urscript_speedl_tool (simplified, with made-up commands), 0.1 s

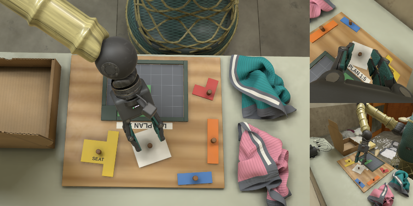R -13 829 116, 26 78 -57, -91 0 -41, 50. Camera 911, 1 97 23, 100 -1 0

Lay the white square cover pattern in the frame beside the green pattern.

speedl(in_tool([-0.005, 0.002, 0.126, 0.00, 0.00, 0.00]), a=5)
rq_move(174)
